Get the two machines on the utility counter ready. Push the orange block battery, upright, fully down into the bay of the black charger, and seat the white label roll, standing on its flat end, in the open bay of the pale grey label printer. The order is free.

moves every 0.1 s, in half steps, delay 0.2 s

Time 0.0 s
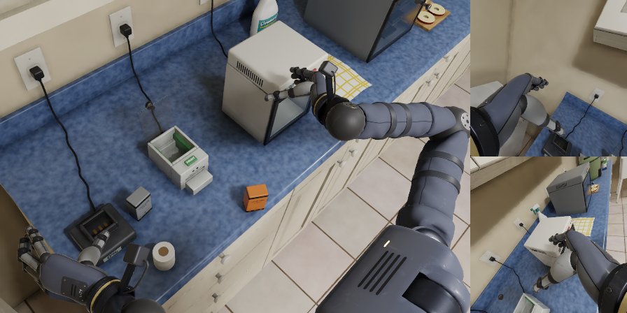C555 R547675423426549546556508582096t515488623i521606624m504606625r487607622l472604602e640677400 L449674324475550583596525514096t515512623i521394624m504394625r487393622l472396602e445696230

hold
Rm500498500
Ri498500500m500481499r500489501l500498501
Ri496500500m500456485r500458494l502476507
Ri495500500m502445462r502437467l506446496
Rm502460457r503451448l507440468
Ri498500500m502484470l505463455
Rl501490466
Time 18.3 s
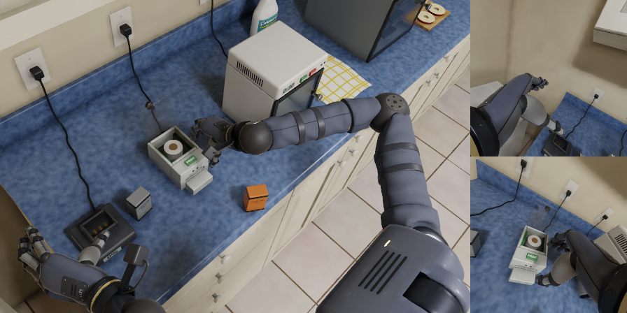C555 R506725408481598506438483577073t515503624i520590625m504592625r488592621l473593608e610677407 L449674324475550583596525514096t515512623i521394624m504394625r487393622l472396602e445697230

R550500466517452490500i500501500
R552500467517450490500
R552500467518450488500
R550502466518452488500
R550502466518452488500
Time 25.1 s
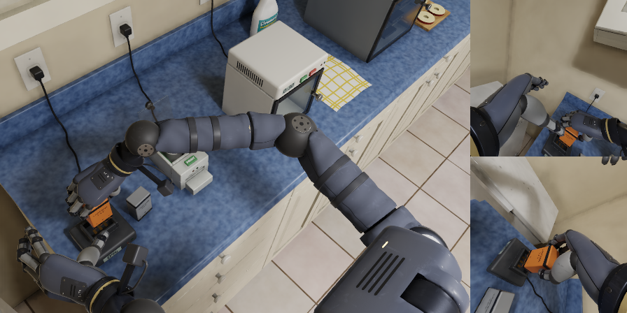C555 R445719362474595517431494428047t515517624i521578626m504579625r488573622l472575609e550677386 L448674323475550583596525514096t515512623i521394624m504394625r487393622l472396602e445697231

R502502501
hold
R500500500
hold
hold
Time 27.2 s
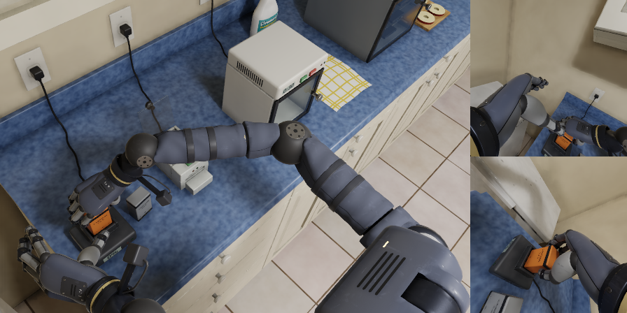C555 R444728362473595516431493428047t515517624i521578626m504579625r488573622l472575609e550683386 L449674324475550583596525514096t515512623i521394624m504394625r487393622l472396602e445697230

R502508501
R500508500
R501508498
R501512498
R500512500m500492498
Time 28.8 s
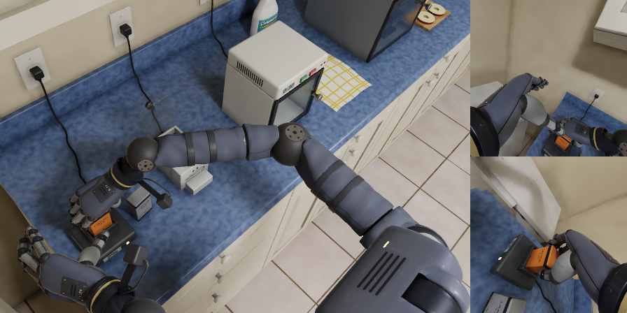C555 R444730362473595517431493428049t515516624i521579625m504580625r488573622l472575609e550684387 L449674324475550583596525514096t515512623i521394624m504394625r487393622l472396602e445697230

Rl500504500
R502498501t500497500i500502500m500502500r500503500l500503500
R502492501t500489500i500510500m500510500r500515500l500514499
R500484500t500489500i500509500m500508500r500515500l500514498
R500470500m500506500l500510498
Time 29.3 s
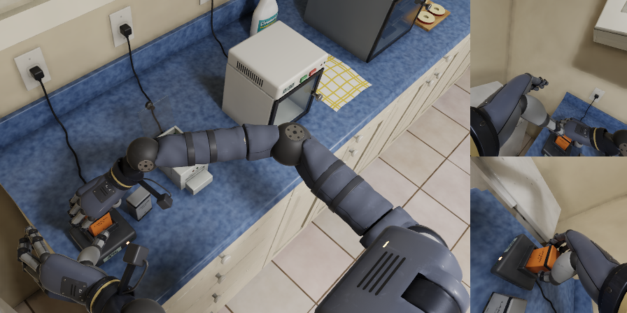C555 R445730362473595516431493428060t514510624i521585625m504585625r488581622l472583610e550684387 L449674324475550583596525514096t515512623i521394624m504394625r487393622l472396602e445697230

R500454500t501497500l500502499
R506434500498500499500l500501500
R517422500e511458505
R540426501497500503500e541456525
R566442501495500507500
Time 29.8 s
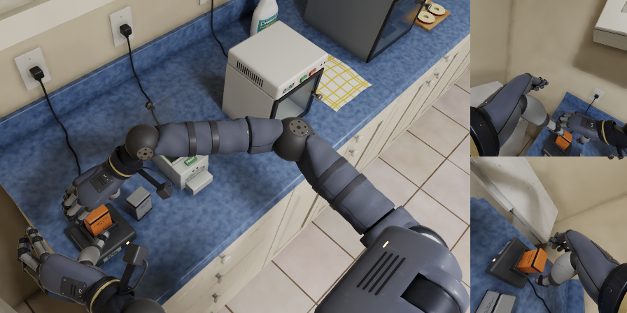C555 R446716362473595516431492428074t515502624i521591625m504591625r488592622l472593608e551677387 L448674324475550583596525514096t515512623i521394624m504394625r487393622l472396602e445697230

R583462503493500508500
R585478504493500506500
R572490503494500504500
R556494501496500505500
R539498499497500503500
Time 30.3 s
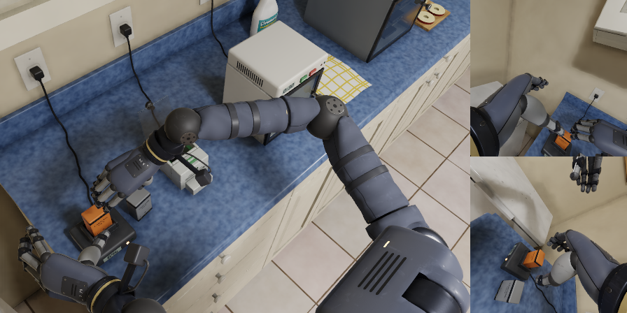C555 R466706362467594511431484429074t515502624i521591625m504591625r488592622l472593608e571672399 L449674324475550583596525514096t515512623i521394624m504394625r487393622l472396602e445697230

R524498499
R513498501
hold
R500500500
hold
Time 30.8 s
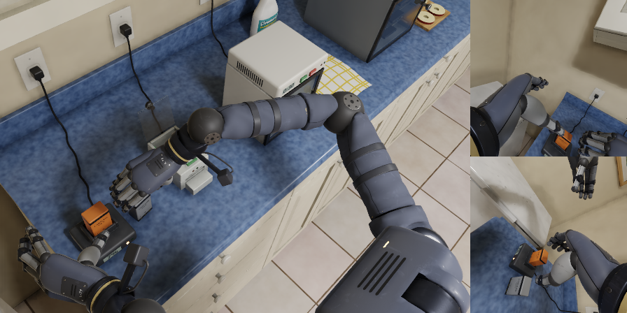C555 R472705362466593510431482429074t515502624i521591625m504591625r488592622l472593608e577673402 L449674324475550583596525514096t515512623i521394624m504394625r487393622l472396602e445697230

hold
hold
hold
R500502500
hold
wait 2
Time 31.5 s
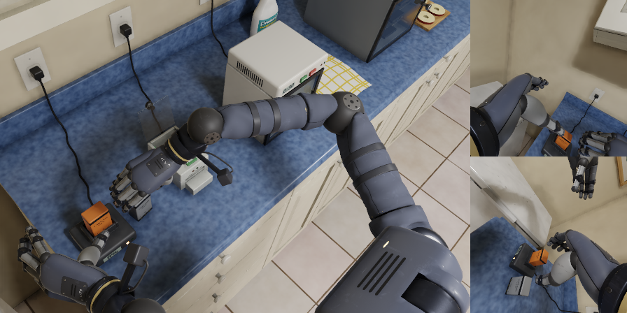C555 R472705362466593510431482429074t515502624i521591625m504591625r488592622l472593608e577673402 L449674324475550583596525514096t515512623i521394624m504394625r487393622l472396602e445697231

hold
hold
hold
hold
hold
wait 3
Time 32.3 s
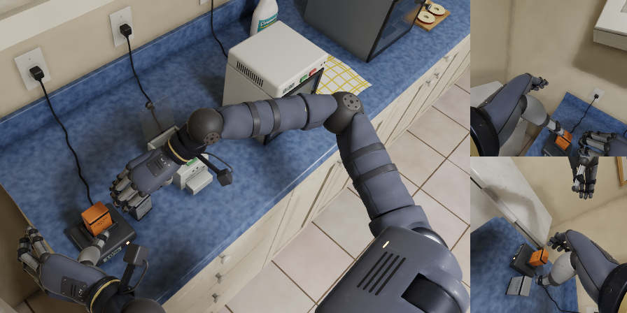C555 R472705362466593510431482429074t515502624i521591625m504591625r488592622l472593608e577673402 L449674324475550583596525514096t515512623i521394624m504394625r487393622l472396602e445697231

hold
hold
hold
hold
hold
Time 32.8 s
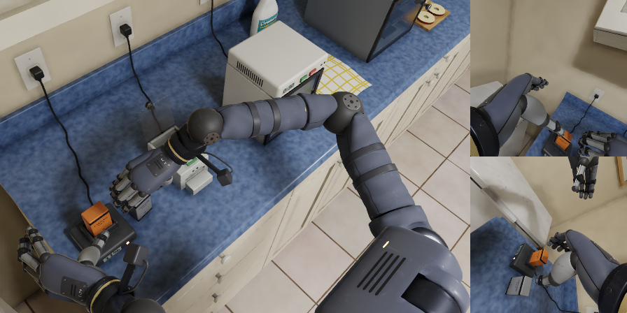C555 R472705362466593510431482429074t515502624i521591625m504591625r488592622l472593608e577673402 L449674324475550583596525514096t515512623i521394624m504394625r487393622l472396602e445697231

done
